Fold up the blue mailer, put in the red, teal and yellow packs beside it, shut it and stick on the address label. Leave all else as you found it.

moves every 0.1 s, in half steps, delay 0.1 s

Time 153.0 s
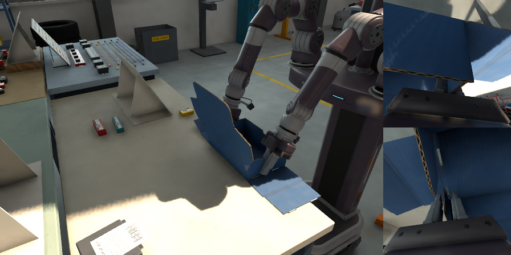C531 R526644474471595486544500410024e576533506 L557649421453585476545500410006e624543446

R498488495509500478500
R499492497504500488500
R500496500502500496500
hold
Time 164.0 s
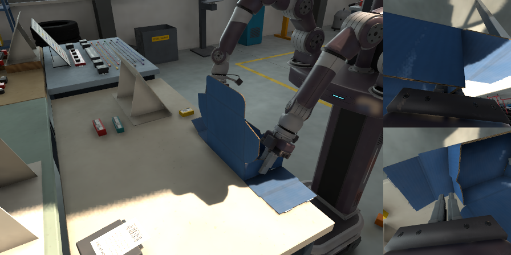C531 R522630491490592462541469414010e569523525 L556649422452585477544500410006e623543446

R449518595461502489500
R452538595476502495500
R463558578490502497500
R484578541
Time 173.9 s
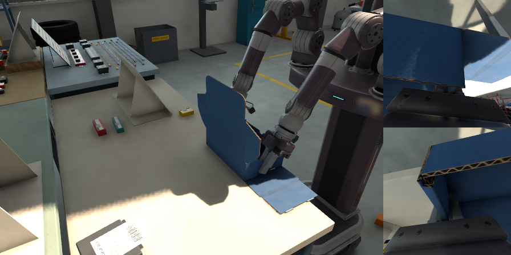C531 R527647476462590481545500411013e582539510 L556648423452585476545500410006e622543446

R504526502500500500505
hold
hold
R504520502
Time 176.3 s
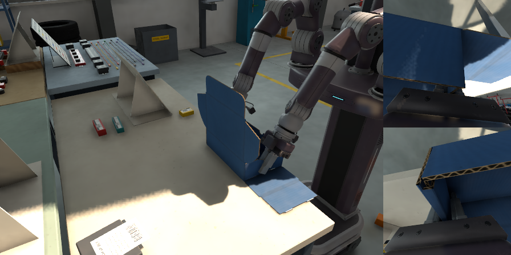C531 R527648476462591481545500411021e582539511 L556648422452585476545500410006e623543446

L493488496
L498480499504500493500
L509472505507500486500
L514468507509500482500
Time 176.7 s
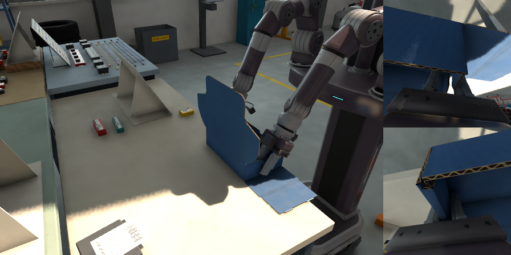C531 R527648476462591481545500411021e582539511 L555646422454586477545500410032e620539446

L516468508509500482500
L516476508505500485500
L511488505503500490500
L505498503502500496500
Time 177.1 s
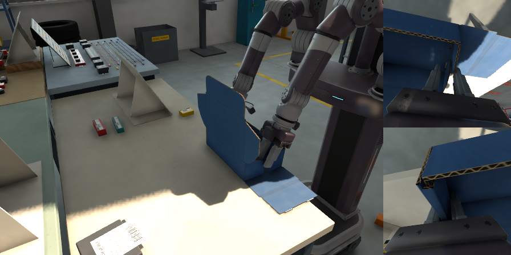C531 R527648476462591481545500411021e582539511 L558640423465592482545500411032e611526443

hold
L502498501
hold
hold
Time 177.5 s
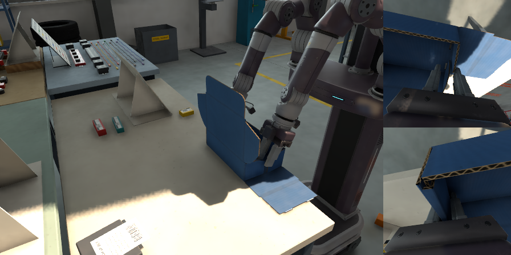C531 R527648476462590481545500411021e582539511 L558640424466593483545500411032e610525442

hold
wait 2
R502498501500500500488 L503492499504500497478e497494496
L505478494509500491500
L507466490513500487500e490466484
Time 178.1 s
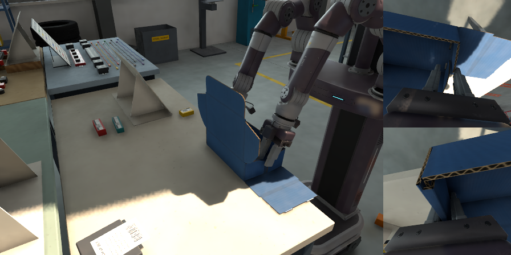C531 R527648476462591481545500411014e582539511 L558639424467593484545501411031e610524442

L512462490518502482500
L516454490529504483500
L521458477546506494500
L522470453560506510500
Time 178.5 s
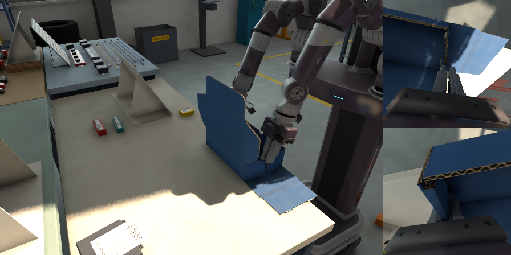C531 R527648476462591481545500411013e582539511 L561634419476596487546500411010e610519438

L518482424562504527500
L520492407554500534490
L531504404543498531500
R502498501498500499500 L539514405532496525500
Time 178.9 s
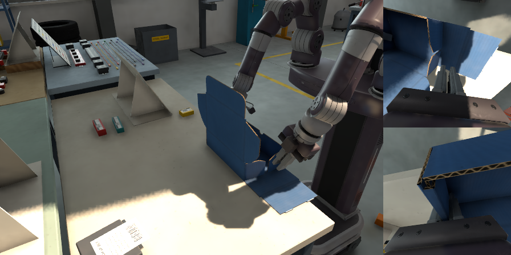C531 R527648476462591481545500411013e582539511 L566631405465590526542540418000e618523417

R499498502493500496500 L543530410517494520500
R499498502489500495500 L541548420505492516500
R500500504486502493500 L527568451499492511500
R500498504486502493500 L512576486
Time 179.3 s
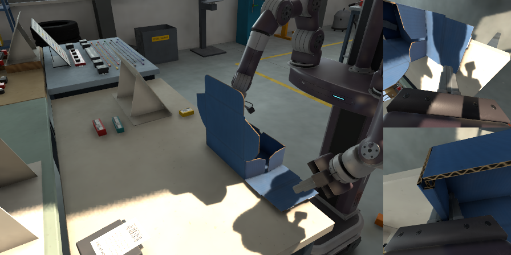C531 R527648476464591477545496411013e579537510 L574637386450578537536558427000e627536398

R500498504491500495500 L495552520497498501500
L486518537
R503498504504500504500 L491496531
R504500500514500507500 L495486518498500499515
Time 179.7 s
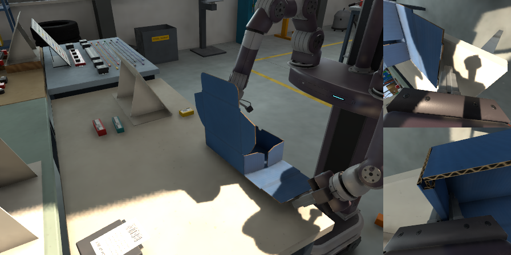C531 R526648476467590472545489411013e575535510 L573648387447577535536558427000e625544396

R506498496514500507500 L497478510501502498500
R506498496509498505500 L498474508503504495530
R503498499504498502500 L498470508503504495500
L496468512503504495515
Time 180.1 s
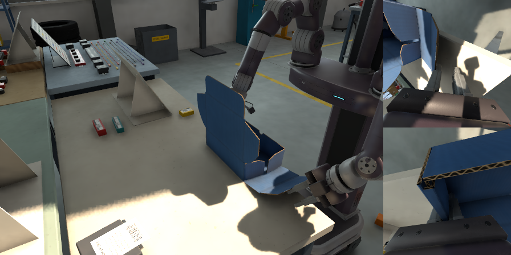C531 R527648476462591481545499410013e582539511 L573644388449578536537557427035e624540398

L493464519503504495500
L490464524503504495500
L495476520502504496500
hold
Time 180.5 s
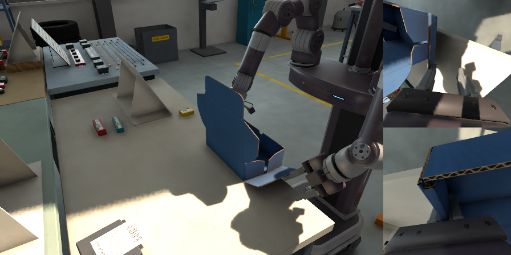C531 R527648476463591481545500411013e582539510 L571637392453579539537558427050e624535402

hold
hold
L487486521501502498510
L474476543502504496520
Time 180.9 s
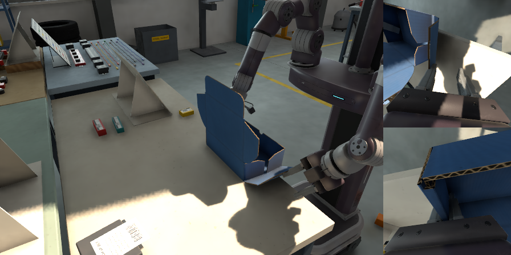C531 R527648476463591481545500411013e582539510 L571636392454579539537558427050e623534402

L469478561503506495500
L468490567502504496508
L469496565502502496500
L472502564502502496500
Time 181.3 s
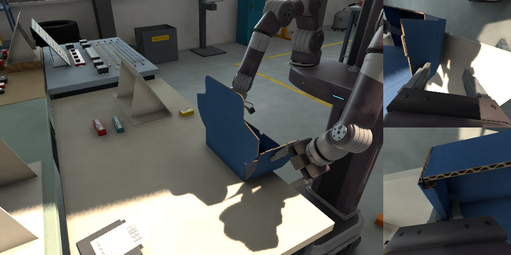C531 R527648476462591481545500411013e582539511 L565632403457580542536558427077e619531409

L473504562502504496500
L473504562500504496494
L475506559490502493500
R503498499 L476508555481502488487
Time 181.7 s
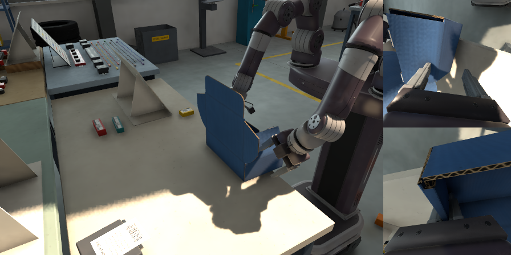C531 R527648476463591481545500411013e582539511 L558633416461581543536557426071e613530416

L483510543477502484500
R503498499 L490516529473502482493
L495520515470502480500
L498524508470502480500
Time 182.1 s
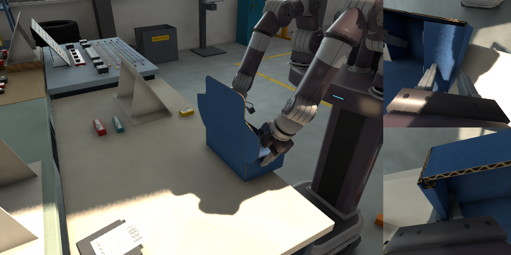C531 R527648476462591481545500411013e582539510 L554636425471591530541540418050e608528427

L501528503469502482500
L503528499469500486491
L503532495468498497500
R503498499499500502510 L504534496468498506494
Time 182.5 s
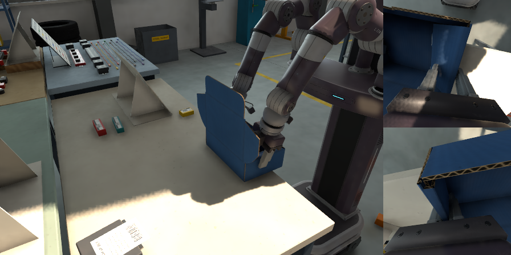C531 R527648476462591481545500411013e582539511 L554640426484598509544515411043e603529435

R503498499499500502507 L500528496474498512496
L499520497484500514500
R501500498500502500500 L498514495488500514500
L497508496489500517495
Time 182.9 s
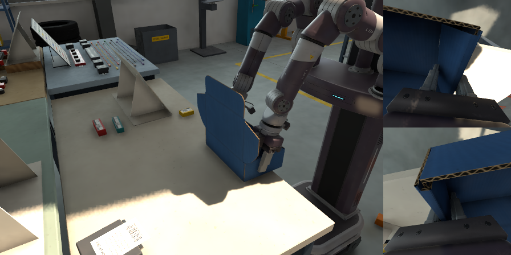C531 R527648476462590481545500411020e583540511 L554646425477597490544501410039e601530440

L496506498491500518500
L499504497491500518500
L502502496492500516490
Re502500501 L505498494e527514505
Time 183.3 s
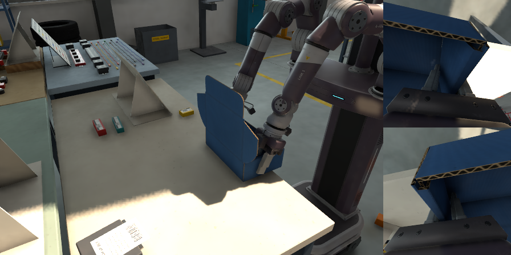C531 R527648476462590481544500410021e583540511 L552647424465592483544500410035e608535443

L505496491497498501490
L504494488496498500490
L505494489496498500490
R502496501500500500500 L505494491494500499490
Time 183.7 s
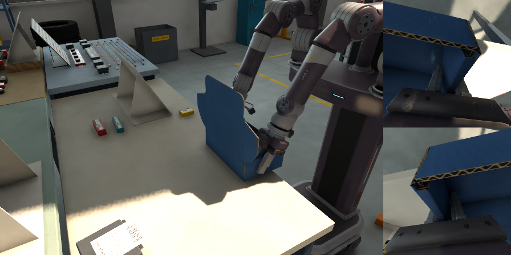C531 R527648476462591481544500410020e583540511 L553647423461591484544503410024e613536443

L503496495495500497490
R502498501 L502498496495498497490
L501500498495498497491
L501502498496500498492
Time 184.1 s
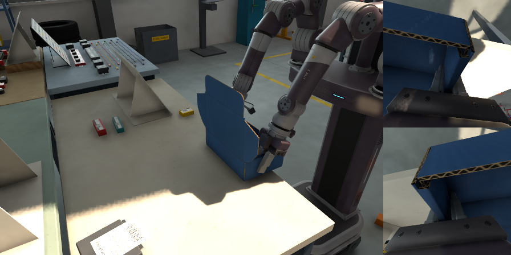C531 R527648476462591481544500410020e583540511 L554646422461591483544502410016e613536443

L502506501498500499492
L502510501
L502512501
L502518501
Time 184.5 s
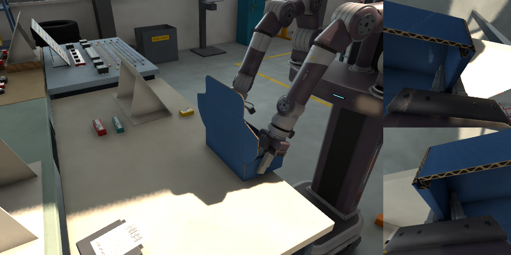C531 R527648476462591481544500410020e583540511 L554647422462591482545501410015e612536443

L502520501
hold
hold
hold
hold
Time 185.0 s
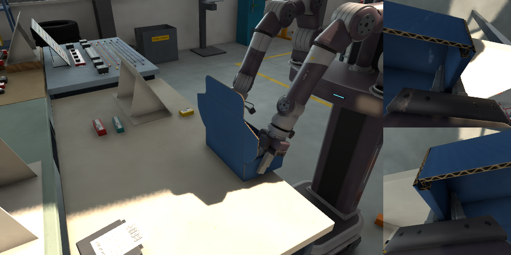C531 R527648476462591481544500410020e582540511 L554647422462591482545501410015e612536442

R498498499
hold
R498500499
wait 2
R500502500 L502522501
R500506500
R500510500 L502524501
R500510500 L502524501498502499504
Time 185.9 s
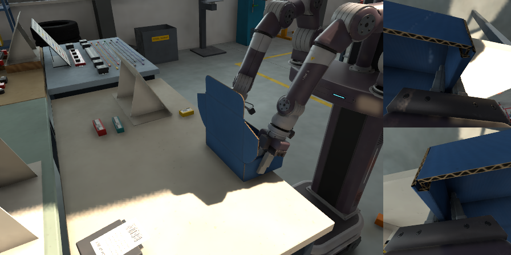C531 R527648476462590481544500410020e582541510 L554647422462591482545501410015e612537443

hold
L502524501
hold
hold
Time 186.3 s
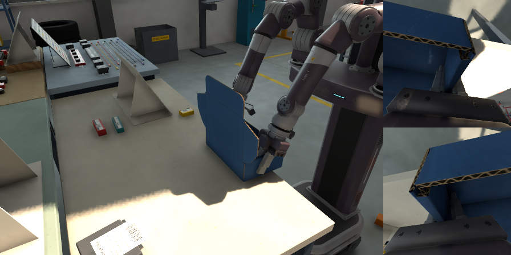C531 R527649476462591481544500410020e582541510 L554647422461590481544501410015e613537443

hold
L502522501501500498507
hold
L502522501
hold
L502510501498500499510
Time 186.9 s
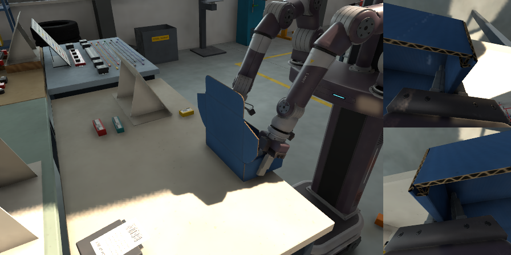C531 R527649476462591481544500410021e582541510 L554649422462591482544501410015e612538443

L501508503500500500506
L499506502
hold
L500504500
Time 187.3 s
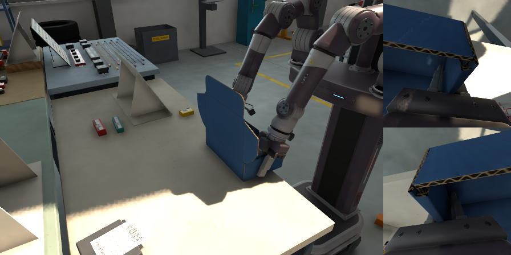C531 R527649476462591481544500410020e582541510 L554649422462591482544501410021e612539443

R498496499 L500496500
R500488500 L500490500
L498488499
R502494501 L500492500
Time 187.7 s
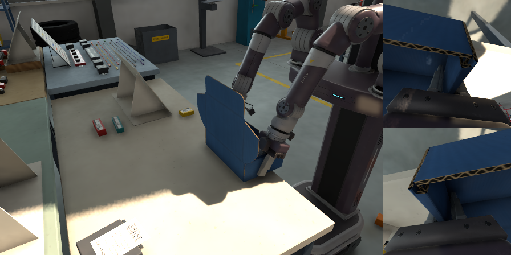C531 R526648476462591482544500410020e582540510 L554649422462591482544501410021e612538443

hold
hold
hold
hold
R502498501
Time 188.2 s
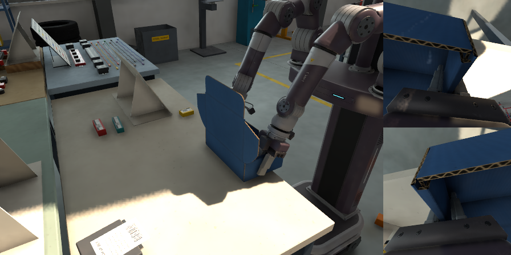C531 R526648476462591481544500410020e582540511 L554648422462590482544501410021e613538443

hold
hold
R504498502
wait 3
L500496504500500500503
L498492508500500500513
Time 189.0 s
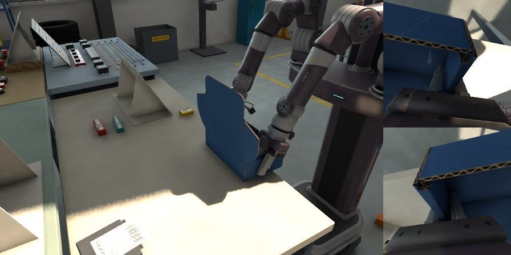C531 R527648476462591481544500410020e583540511 L554648422462591482544501410021e613538443

L497496510
L497500510498500499492
L501500503
L504494497500500500485
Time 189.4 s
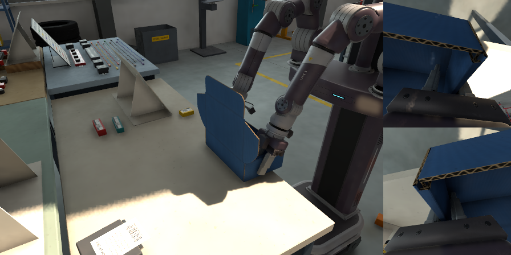C531 R527648476462591481544500410021e583540511 L553648423462591481544500410027e612537444

L505492494
L503492495499502502493
L502492496499500502493
L503494499502500501493
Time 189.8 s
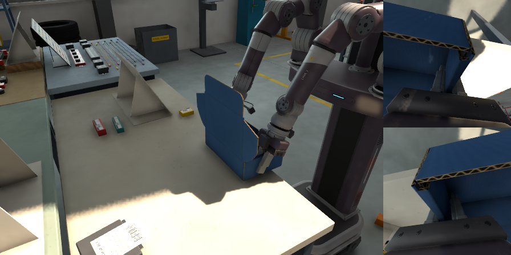C531 R527648476462591481544500410021e583540511 L554647422462591481544500410013e613536443

L502496501502500501493
L501498503502500501494
L501500503
L502504501
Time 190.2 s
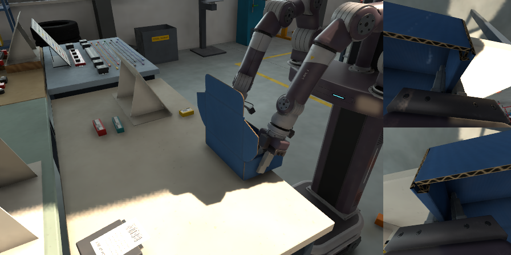C531 R527648476462591481544500410021e583540511 L554646421462591481544500410013e613536443

L502506501
L504510502
L502510501
L502512501
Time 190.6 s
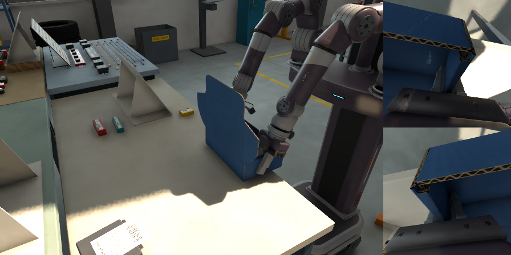C531 R527648476462591481544500410021e583540511 L554648422462591482545501410013e613537443

L502516501
L502518501
hold
hold
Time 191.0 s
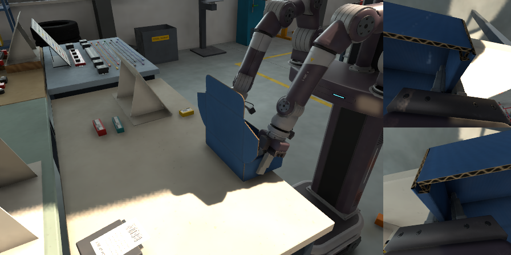C531 R527648476462591481544500410021e582540511 L554648422462591482544500410013e612537443

R501502498 L502520501
R501506498 L502522501
R500508500 L502524501
R500508500 L502526501500500500505
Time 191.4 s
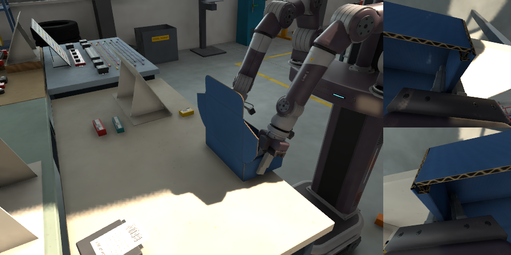C531 R527649476462590481544500410021e582541511 L554648422462591481545500410013e612537443

hold
hold
hold
hold
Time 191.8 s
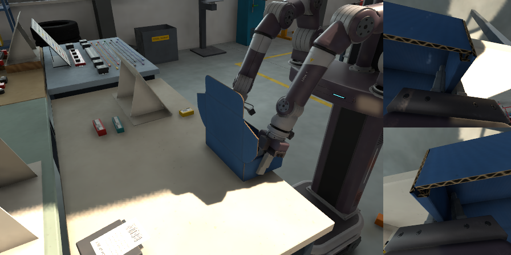C531 R527649476462591481544500410021e582541510 L554648422462590481545500410013e612538443

hold
hold
hold
L502518501500500500508
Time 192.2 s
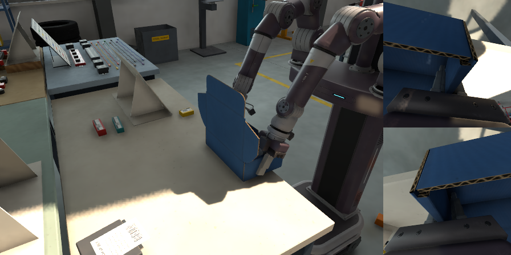C531 R527649476462591481544500410021e582541510 L554649422462590481545500410014e612539443

hold
hold
hold
L500512500500500500510
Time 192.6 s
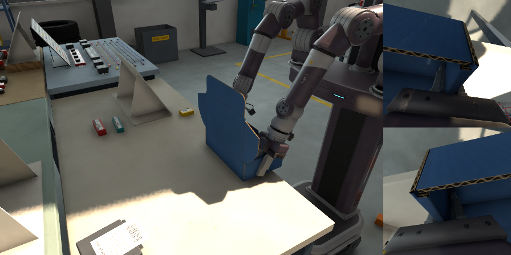C531 R527649476462591481544500410021e582541510 L554649422462591481545500410014e612539443

L500510500500500500507
L501506498
R499496497 L501496498
R499488497 L500486500
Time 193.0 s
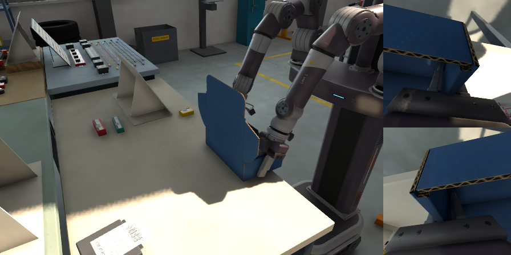C531 R527649476462591481544500410021e582541511 L554650422463591482544500410021e612539443

L500486500
R504494502
hold
R501498503
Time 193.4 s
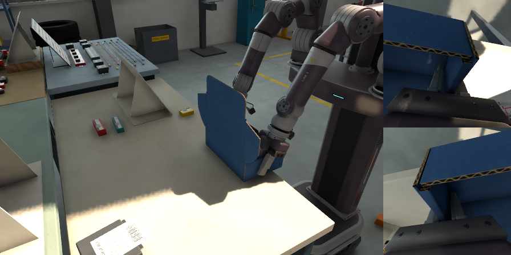C531 R527648476462591481544500410020e583540511 L554648422462591481545500410021e613538443

hold
hold
hold
L502498501
R502498501500500500489 L502498501500500500488
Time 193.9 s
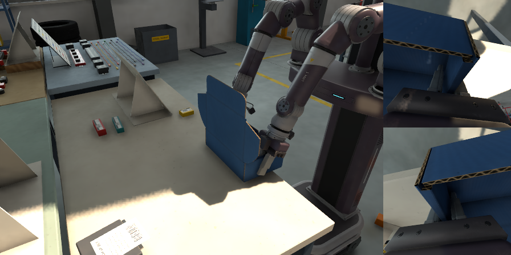C531 R527648476462591481544500410020e583540511 L554648422462591481545500410021e613538443

hold
L504498502
hold
R501496498500500500495 L500496504
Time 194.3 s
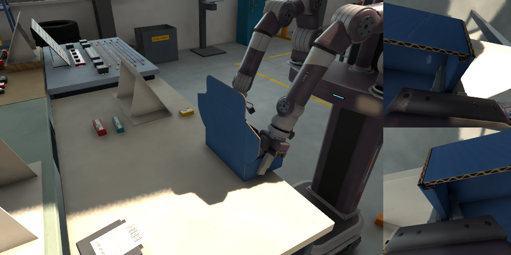C531 R526648476462591481544500410013e583540511 L554648421462591481545500411013e613537443

R501490498 L500490504502502501495
R501482498 L498482504
R496476494 L495474502
R489478490 L486478497
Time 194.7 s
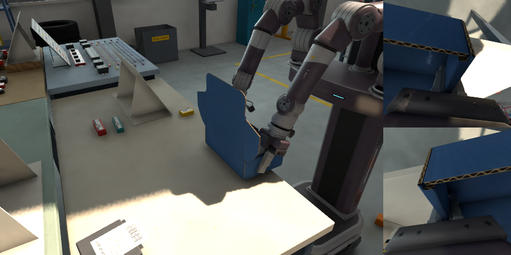C531 R526645476462591482544500410013e582538511 L554645421462591481545500411013e613536443

R476488486 L473488491
R474496485 L473496491
R488500489
hold
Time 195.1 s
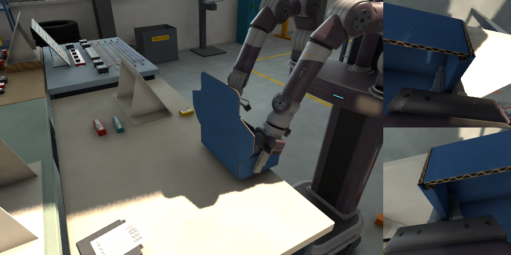C531 R522644474463591482545500411013e578536509 L549644419463591481545500411013e608533441

L502494505
R503496499
B503501500
B513504500
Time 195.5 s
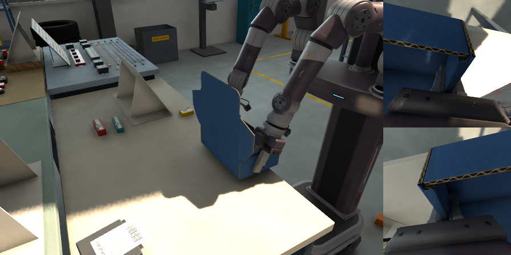C531 R522643474462591481545500410013e578536509 L549643419462591481545500411013e608533441

B526507500
B538511500
B548514500
B554515500
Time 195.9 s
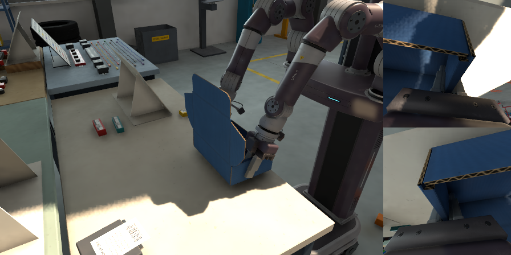C531 R512643465462591481545500410013e571536501 L540643410462591481545500411013e600533434

B556515500
B553515500
B547514500
B538511500
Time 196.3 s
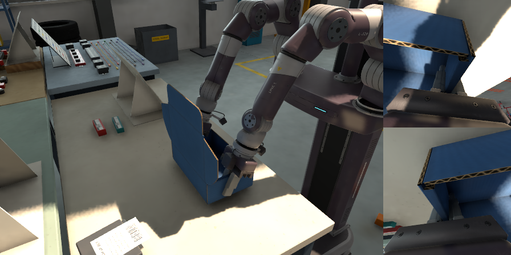C531 R494644448462591482545500410013e553536485 L521644393463591481545500411013e583533418

L504494506 B526507500
B512504501
hold
hold
